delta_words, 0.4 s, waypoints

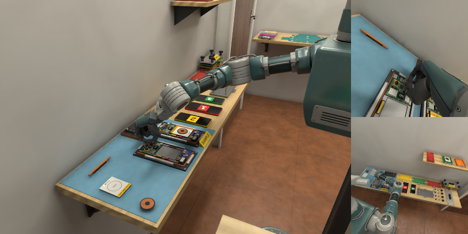R -100 506 738, 0 100 1, -88 0 48, 0, tips 18 40 107, 19 53 108, 7 43 74, -10 40 66, -21 39 60. Base. Camera 1325, 0 48 88, 100 0 0

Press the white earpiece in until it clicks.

R down 6 near 3t500503498i500497498m500500497r500500497l500500497 B500500500
